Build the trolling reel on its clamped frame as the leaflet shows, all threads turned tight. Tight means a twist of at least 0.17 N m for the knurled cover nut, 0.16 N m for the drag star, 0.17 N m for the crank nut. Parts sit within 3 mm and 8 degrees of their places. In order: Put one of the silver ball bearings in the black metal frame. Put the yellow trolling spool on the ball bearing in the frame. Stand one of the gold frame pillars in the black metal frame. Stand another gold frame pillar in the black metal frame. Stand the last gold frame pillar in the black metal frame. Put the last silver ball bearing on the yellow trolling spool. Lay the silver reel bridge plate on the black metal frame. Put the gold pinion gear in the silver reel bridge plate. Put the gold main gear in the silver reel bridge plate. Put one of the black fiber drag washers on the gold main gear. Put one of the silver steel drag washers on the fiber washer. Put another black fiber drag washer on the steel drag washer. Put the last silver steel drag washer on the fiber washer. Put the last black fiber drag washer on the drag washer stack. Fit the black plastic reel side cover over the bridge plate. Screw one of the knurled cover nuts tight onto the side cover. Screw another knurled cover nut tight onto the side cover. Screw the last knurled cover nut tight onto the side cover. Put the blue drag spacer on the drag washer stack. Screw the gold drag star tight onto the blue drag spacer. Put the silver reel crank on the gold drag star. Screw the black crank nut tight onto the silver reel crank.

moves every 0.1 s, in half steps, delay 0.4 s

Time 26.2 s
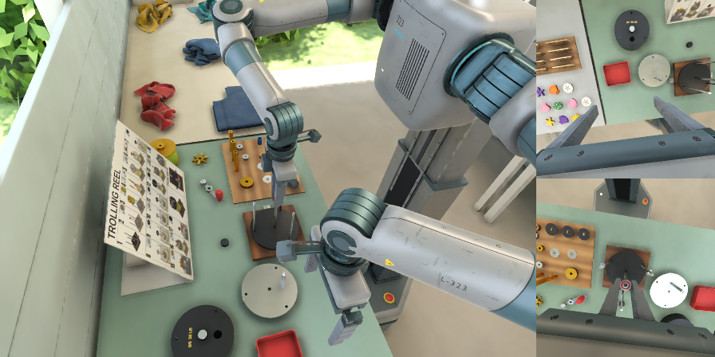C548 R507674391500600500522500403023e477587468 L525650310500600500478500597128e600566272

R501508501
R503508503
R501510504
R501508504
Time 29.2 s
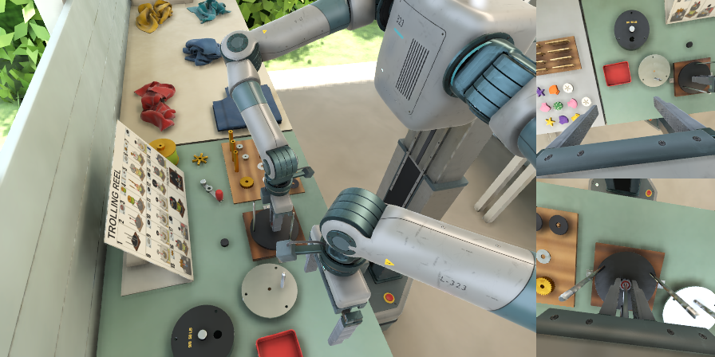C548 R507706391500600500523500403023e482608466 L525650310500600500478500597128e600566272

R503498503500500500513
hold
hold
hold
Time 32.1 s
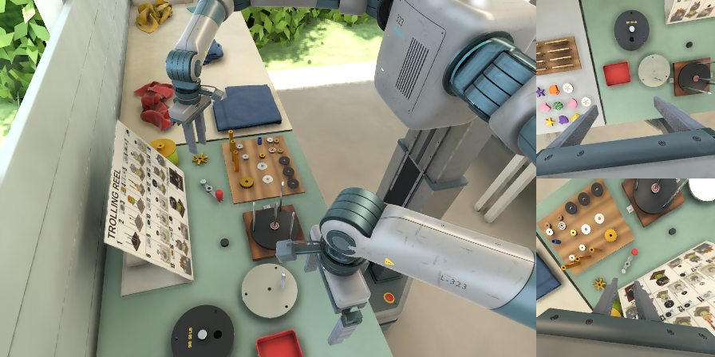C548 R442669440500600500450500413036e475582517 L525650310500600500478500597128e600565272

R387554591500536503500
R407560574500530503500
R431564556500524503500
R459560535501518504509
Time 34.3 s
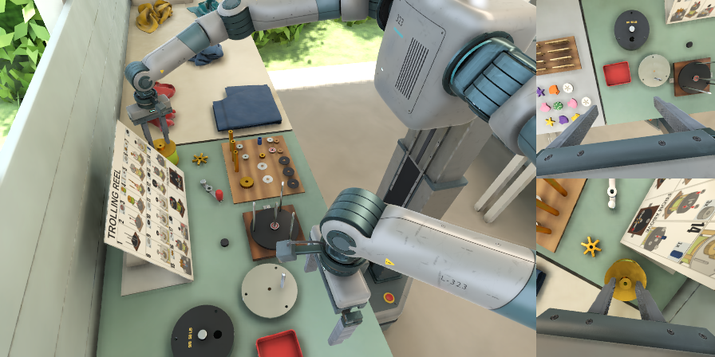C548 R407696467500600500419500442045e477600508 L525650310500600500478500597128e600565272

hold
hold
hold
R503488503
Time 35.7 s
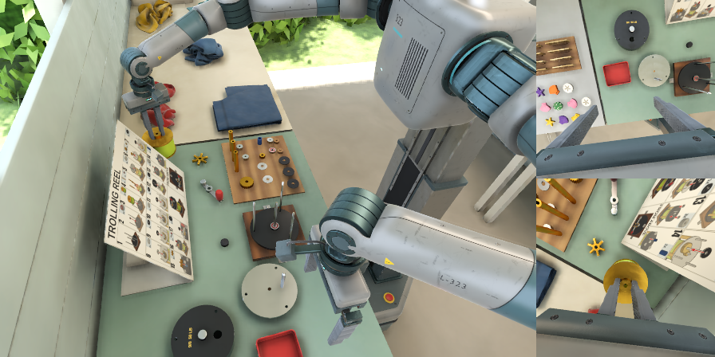C548 R407678467500600501419500442026e476588515 L525650311500600500478500597128e600565272

R596364476e515424547
R616384467
R631402459
R639424451499500499500
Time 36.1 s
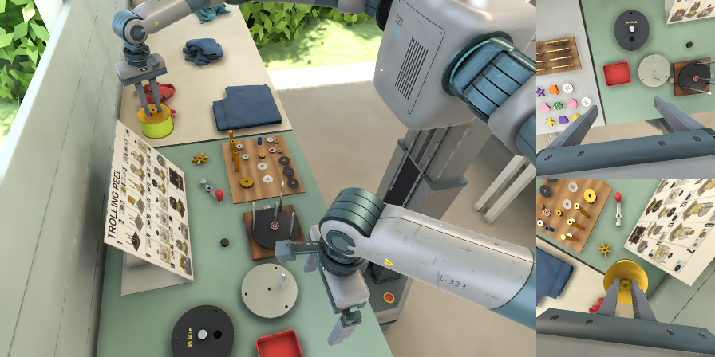C548 R412653466500600501419500442026e477573523 L525650310500600500478500597128e600566272

R646440444
R649458435
R648470428e497472480
R647484418
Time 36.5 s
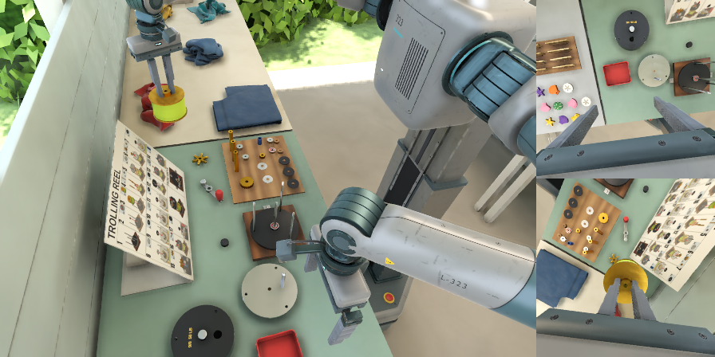C548 R430635460499600501419500442026e480563531 L525650311500600500478500597128e600565272

R643492411
R638504404
R631512397
R626520391
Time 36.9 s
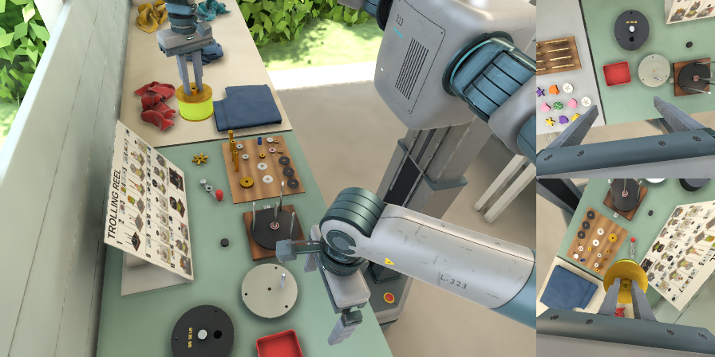C548 R453628449499600500419500442026e480559530 L525650311500600500478500597128e600565272

R620528386e477506377
R612534383e482510367
R606540380e489514354
R598548377e495524354
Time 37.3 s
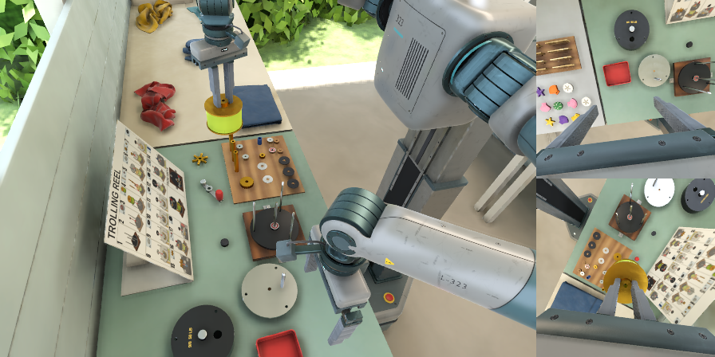C548 R475629434499600500419500442026e477557516 L525650310500600500478500597128e600565272

R591554378e503534349
R579562386e509546360
R569568402e513548379
R549572430e512554410
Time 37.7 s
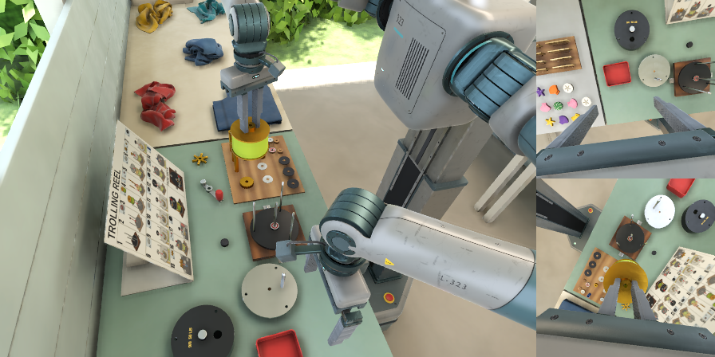C548 R492636414500600501419500442026e474559493 L525650310500600500478500597128e600565272

R532568458e509550444
R516556482e505540470
R506538494
R503520500
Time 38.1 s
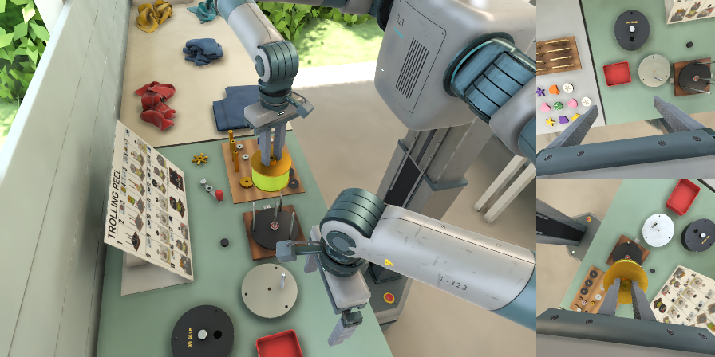C548 R505647395500600501419500442026e476567472 L525650310500600500478500597128e600565272

hold
hold
hold
hold
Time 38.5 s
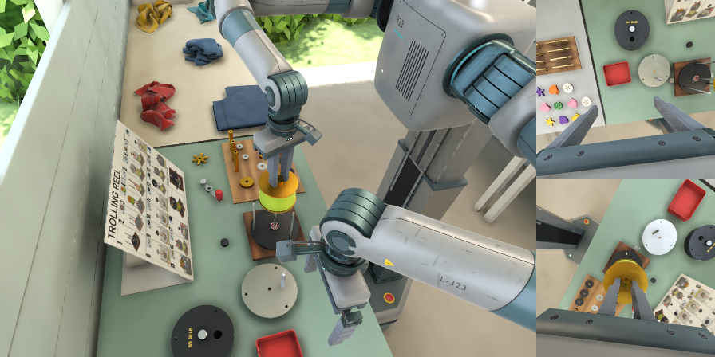C548 R507656391500600500419500442026e476572469 L525650311500600500478500597128e600565272

hold
R501496504
R501500501
R501504501
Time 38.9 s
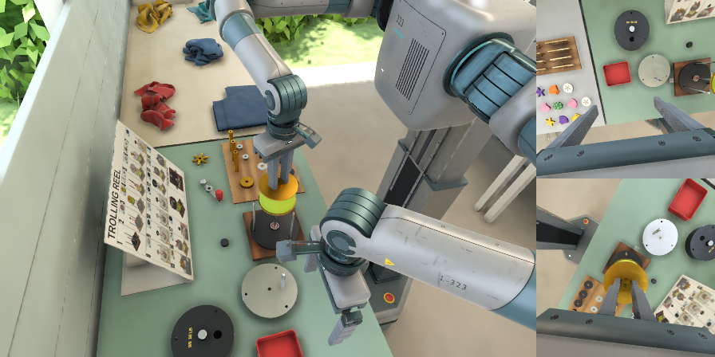C548 R507657391500600500419500442026e476572469 L525650310500600500478500597128e600565272

R501506501
R503506503
R503504503
R503504503
R501504501
R501506501
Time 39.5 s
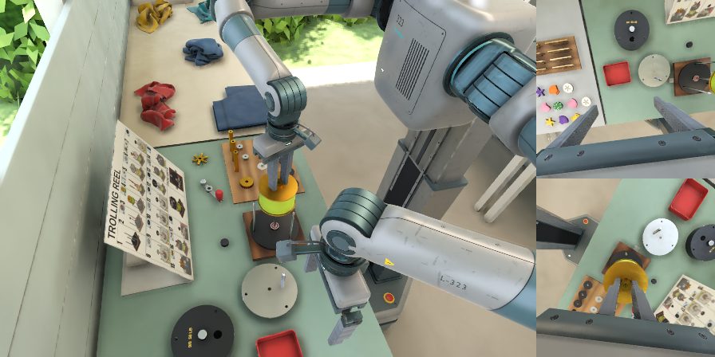C548 R507658391500600500419500442026e476573468 L525650310500600500478500597128e600565272

R503508503
R503506503
hold
hold
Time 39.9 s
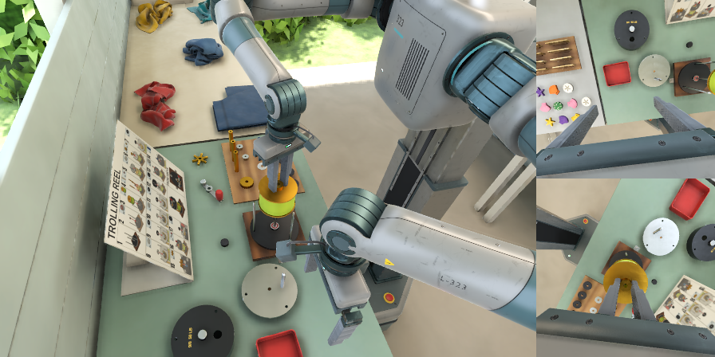C548 R507660391500600500419500442026e477574468 L525650310500600500478500597128e600565272

hold
R501504504
R501516504
R500534503
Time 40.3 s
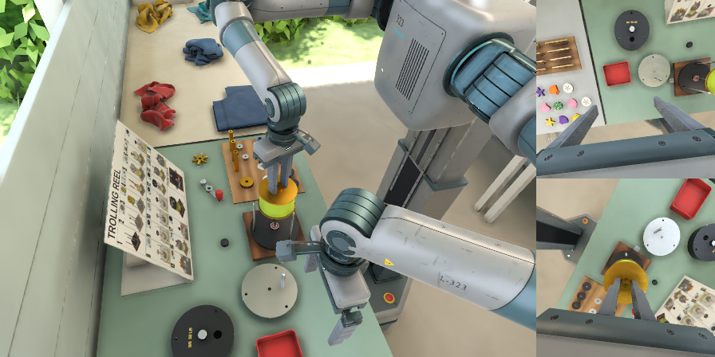C548 R507662391500600500419500442026e477575468 L525650310500600500478500597128e600565272

R501550501
R503568503
R503580503
R503584503
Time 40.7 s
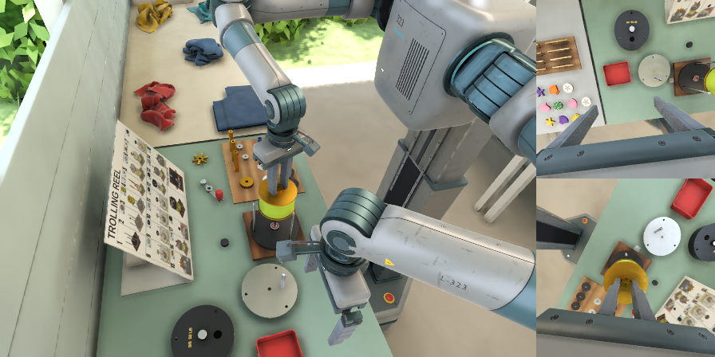C548 R507664391500600500419500442026e477577468 L525650310500600500478500597128e600565272

R503580503
R503566503
R503552503
R501532504
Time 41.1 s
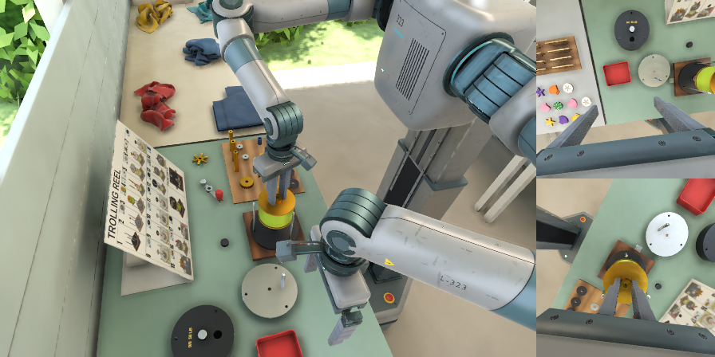C548 R507677391500600500419500442026e477586467 L525650310500600500478500597128e600565272

R503516503
R503504503
hold
hold
